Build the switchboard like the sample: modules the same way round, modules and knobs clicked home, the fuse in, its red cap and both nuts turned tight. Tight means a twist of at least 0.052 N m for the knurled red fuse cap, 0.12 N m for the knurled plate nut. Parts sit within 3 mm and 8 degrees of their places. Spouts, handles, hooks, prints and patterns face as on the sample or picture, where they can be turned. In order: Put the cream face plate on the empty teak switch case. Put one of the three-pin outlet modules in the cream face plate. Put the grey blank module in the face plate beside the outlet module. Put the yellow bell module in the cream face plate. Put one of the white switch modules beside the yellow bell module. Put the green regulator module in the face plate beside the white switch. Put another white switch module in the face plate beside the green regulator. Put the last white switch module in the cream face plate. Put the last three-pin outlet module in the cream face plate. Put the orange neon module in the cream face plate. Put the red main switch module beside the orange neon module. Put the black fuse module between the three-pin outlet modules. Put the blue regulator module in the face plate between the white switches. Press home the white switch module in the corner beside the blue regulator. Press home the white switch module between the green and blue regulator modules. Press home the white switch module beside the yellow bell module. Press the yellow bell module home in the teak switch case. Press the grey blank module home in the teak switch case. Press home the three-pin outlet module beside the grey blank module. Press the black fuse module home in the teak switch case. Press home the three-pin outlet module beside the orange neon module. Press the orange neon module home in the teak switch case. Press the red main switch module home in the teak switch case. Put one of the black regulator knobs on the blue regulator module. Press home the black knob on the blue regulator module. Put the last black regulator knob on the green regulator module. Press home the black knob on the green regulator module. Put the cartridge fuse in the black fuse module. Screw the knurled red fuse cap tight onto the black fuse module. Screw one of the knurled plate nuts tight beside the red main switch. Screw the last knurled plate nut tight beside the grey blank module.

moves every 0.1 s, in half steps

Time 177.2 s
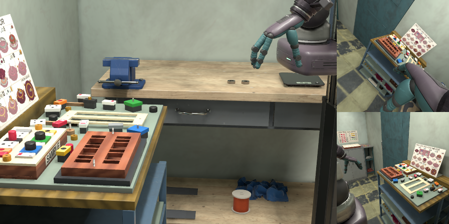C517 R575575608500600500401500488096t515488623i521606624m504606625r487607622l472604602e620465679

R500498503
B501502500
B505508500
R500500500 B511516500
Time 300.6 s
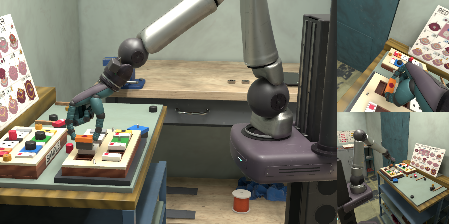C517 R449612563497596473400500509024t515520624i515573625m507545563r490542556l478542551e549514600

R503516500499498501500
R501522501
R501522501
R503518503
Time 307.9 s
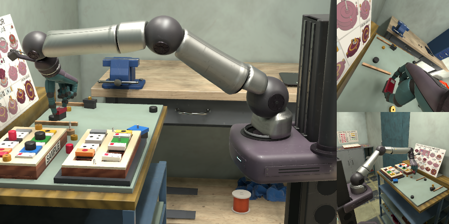C517 R420613633500600500532500595024t515520624i515573625m507544565r490540558l479540553e499553588

R539442403500434500500
R544466389500424500500
R546484383500420500500m500501499r500501499l500501499
R546494380500418500500
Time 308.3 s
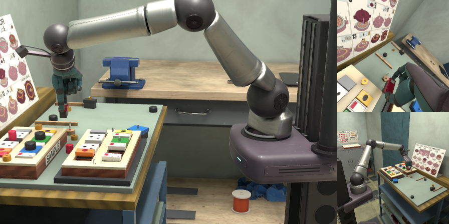C517 R427607614500600500489500599024t515520624i515573625m507544563r490541557l478541551e517537577

R546498380500416500500
R548500381500416500500r499501499
R548500381500416500500
R549500380500418500500
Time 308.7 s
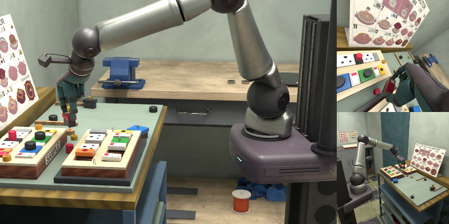C517 R435607593500600501443500582024t515520624i515573625m507545563r490542556l478542551e535526576

R546498380500418500500
R546498380500418500500
R546498380500418500500
R547504386499420501500
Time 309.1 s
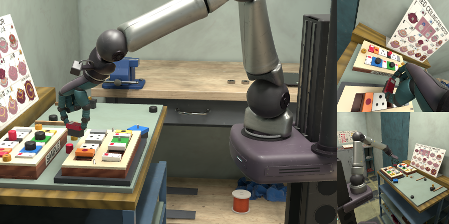C517 R443607572500600501411499545024t515520624i515573625m507545563r490542556l478542551e546519581

R541514395497426500500
R535520413497440500500
R525522439499456499500
R517516464500472500500
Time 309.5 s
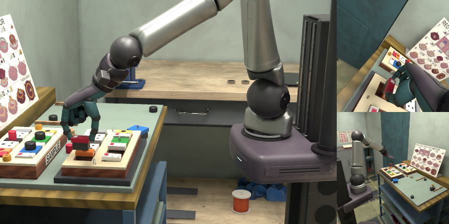C517 R448611558500600501401500512024t515520624i515573625m507545563r490542556l478542551e549517585

R509510484
hold
hold
hold
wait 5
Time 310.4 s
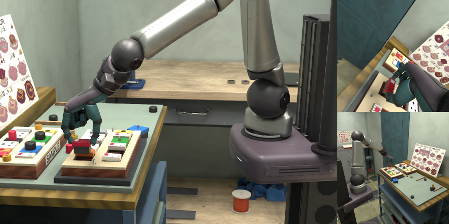C517 R449612556500600501400500509024t515520624i515573625m507545563r490542556l478542551e549517585

R503500500499500501500
R503506500
R503514500
R503522503
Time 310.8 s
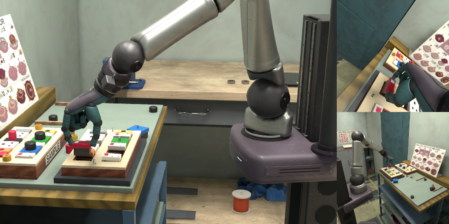C517 R449613556499600500400499509024t515520624i515573625m507545563r490542556l478542551e549517585

R503522503
R503518503
R503514503
R501512501
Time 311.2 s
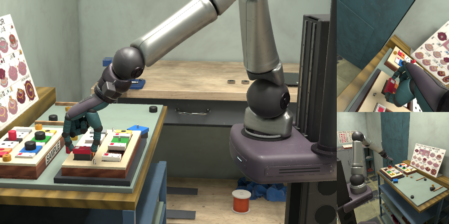C517 R449617556499600500400499509024t515520624i515573625m507545563r490542556l478542551e548518583

R500510503
R500508503
hold
hold
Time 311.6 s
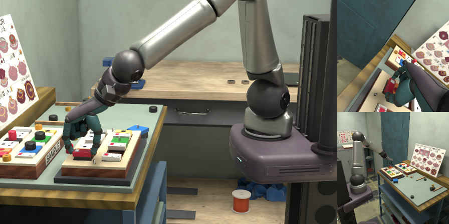C517 R449618556499600500400499509024t515520624i515573625m507545563r490542556l478542551e547519582

hold
R501504501t502521495i503479494r500501500
R501512501t502528493i504472492
R503516503t502528492i504471491
R503516503t502529492
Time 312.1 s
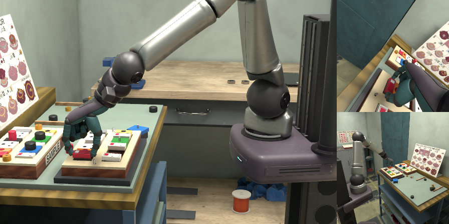C517 R449619556499600500400499509024t515520624i516573625m507545563r490543556l478542551e547519582

R503514503
Rt502522494i502478494
R503500503t501508499i501493499
R503496503t500499500i500501500
R503494503t500497500i500503500
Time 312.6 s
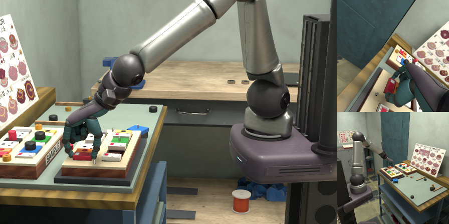C517 R449621556499600500400499509026t515519624i516574625m507545563r490543556l478542551e546519581

Rt500495500i500505500
Rt500495500i500505500m500499505r500498503l501498502
R501496501m500498507r500497504l501497503
R502488504t500499500m500499509r500498506l500499504
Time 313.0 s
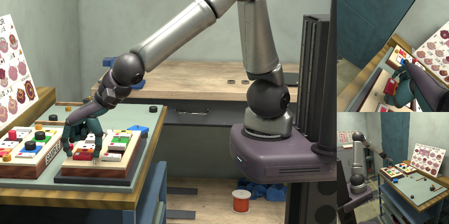C517 R449620556499600500400499509033t515513624i516579625m507543567r490541559l479540553e546519582

R502476507l500499503
R500462524499502501500i499500500m500501504r500500503
R495454547r500500502l501500502
R491464581500504500500r500500502l501500502
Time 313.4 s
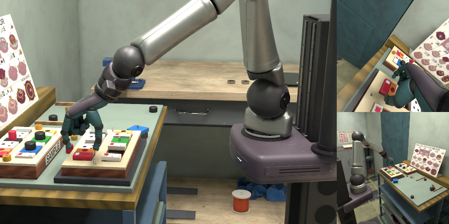C517 R449615559499600500400499509033t515513624i515580625m507544573r490540563l478539556e548517585

R488478608500504500500r500500502
R488492627499506499500r500500502l500500502
R487496634500506500500r500500502
R489498638500506500500l500500502
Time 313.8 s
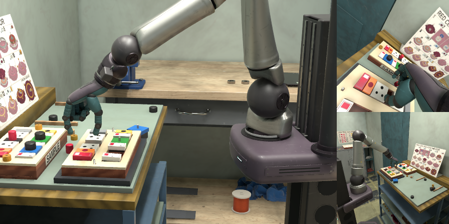C517 R446613579499600500401499512033t515514624i515580625m507544574r490540565l478539559e549515593

R489498638500506500500
R487498639500506500500m500500501
R487498639500508500500
R487498639
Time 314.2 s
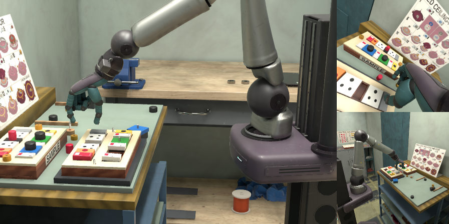C517 R444613602500600500401500516033t515514624i515580625m507544574r490540566l478539560e547515601

R487498639500506500500
R487500639500506500500
R487498639500508500500
R489500638
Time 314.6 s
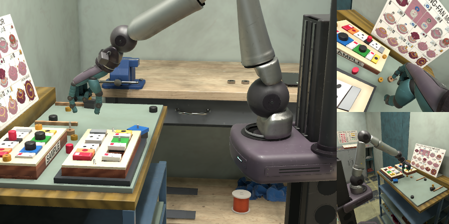C517 R441613626500600499402500520033t515514624i515580625m507544575r490540566l478539560e543516609

R486498638501506501500
R487498639501506501500
R487498637500508500500
R487500637
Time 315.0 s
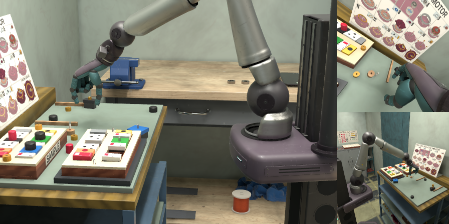C517 R438613649500600500403500524033t515514624i515580625m507544575r490540566l478539560e539518618

R487500637500506500500
R489500638500506500500
R487498637501506501500
R487498637501508501500
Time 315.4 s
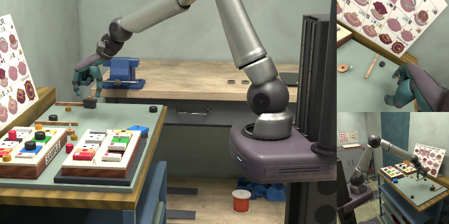C517 R436613672500600499404500527033t515514624i515580625m507544575r490540566l478539560e533523630

R487500637
R488508627500506500500
R490518612500506500500
R494532584
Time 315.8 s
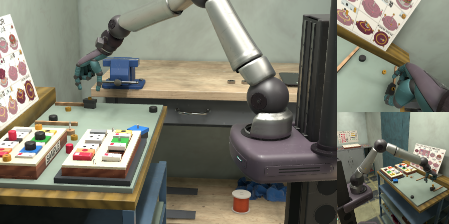C517 R433614695500600500405500530033t515514624i515580625m507544575r490540566l478539560e527530641

R496542555
R499540528
R501530511
R501516501
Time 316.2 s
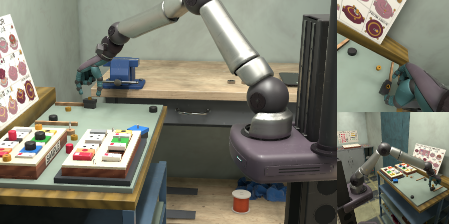C517 R432621702500600500405500531033t515514624i515580625m507544575r490540566l478539560e524535647

hold
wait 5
R503498500
hold
hold
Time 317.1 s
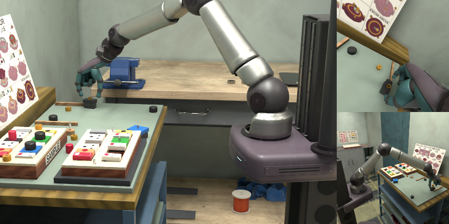C517 R432622702500600500405500531033t515514624i515580625m507544575r490540566l478539560e524535647

hold
hold
R501498496
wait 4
R503504497
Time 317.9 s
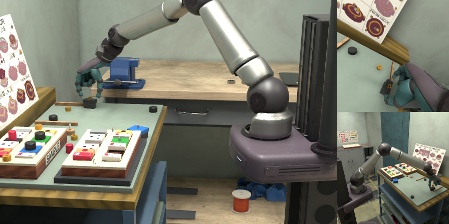C517 R432622702500600500405500531033t515514624i515580625m507544575r490540566l478539560e524535647

R503510497
R503520497
R503524500t500505500i500495500
R503520500
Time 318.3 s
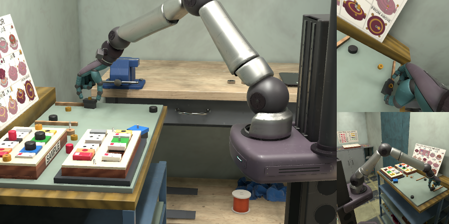C517 R432625702500600500405500531032t515514624i515579625m507544575r490540566l478539560e524536648

R501512499t500505500i500495500
R501504499t500504500i500495500
Rt500499500i500495500
Rt500505499i501494499m500500499r500500499l500500499
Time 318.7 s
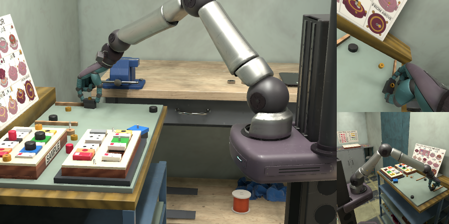C517 R432626702500600500405500531027t515517624i515574626m507544575r490540566l478539560e524536648

Rt501512498i502489498m500500497r500500497l501500497
Rt501518496i502484496
Rt501517497m500500497r500500497l501501497
Rt501518496i502483496m500500497r500500497l501501497
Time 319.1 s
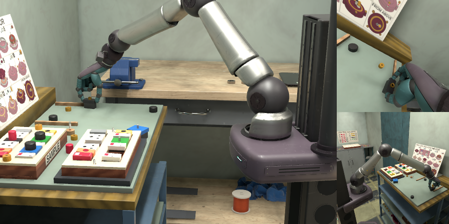C517 R432626702500600500405500531024t515519624i515573625m507544571r490540563l479539556e523537648

R501494499t501518497m500500497
R503484500m500500497r500500497l500500498
R503466494
R505440483m500500497r500501497l500500498
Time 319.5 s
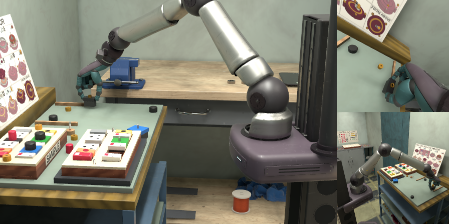C517 R432623701500600500405500531024t515519624i515573625m507544568r490540560l479540554e524536647

R508422461500498500500
R514420431500496500500t502518496m500500497r500501498l500501498
R518434403500494500500
R521458381500494500500m500501498r500501498
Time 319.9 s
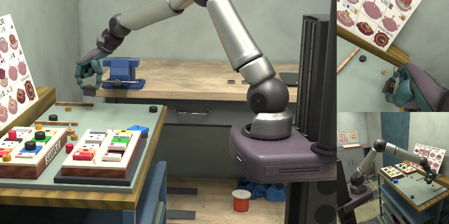C517 R434611689500600500404500529024t515519624i515573625m507544564r490541557l478541552e529528639

R522478369500494500500
R523492364500492500500m500501498l500501499
R523496361500492500500r499501499
R523498361500492500500
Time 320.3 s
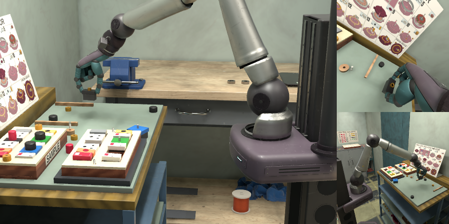C517 R438610666500600500403500525025t515519624i515573625m507545562r490542556l478542551e536521628

R523498361499492499500
R524500363499492499500
R524498363500492500500
R524500363500492500500
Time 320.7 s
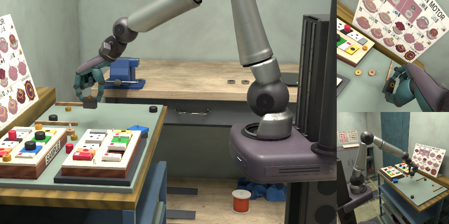C517 R441610643500600500402500521025t515519624i515573625m507545562r490543556l478542551e542516617

R524498363500492500500
R524498363499492499500
R524498363499492499500
R521498363499492499500
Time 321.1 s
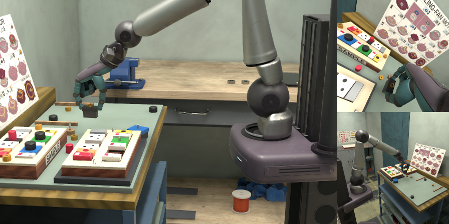C517 R445610619500600500401500516025t515519624i515573625m507545562r490543556l478542551e549514609

R523500364500492500500
R523500364500492500500
R524500366499492501500
R522500374499492501500
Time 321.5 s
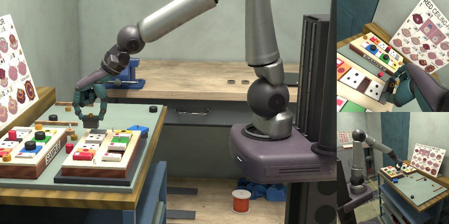C517 R449610596500600500401500511025t515519624i515573625m507545562r490543556l478542551e552513603

R519502390
R514508419499496499500
R510510447
R507508474
